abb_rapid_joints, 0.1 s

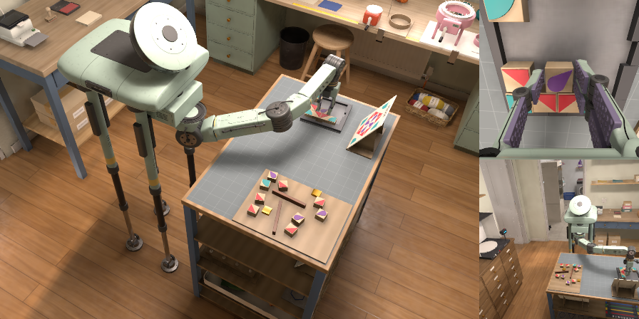R joints -20 106 -90 61 -76 98 -12, 625 497 46, 0 0 -100, 100 7 0, 40. Torso joints 580. Base. Camera 1000 -1073 1455, -30 59 -75, 88 48 2
MoveAbsJ [-19.9,105.5,-89.6,60.7,-76.4,98.0,-12.2], vmax, fine, tool0;
g_MoveTo 39.6;
Set_torso [580.3];
Set_base [0.0,0.0,0.0];

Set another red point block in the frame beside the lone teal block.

MoveAbsJ [-20.4,106.9,-89.0,59.3,-75.8,99.5,-12.8], vmax, fine, tool0;
Set_base [0.0,-0.1,0.0];
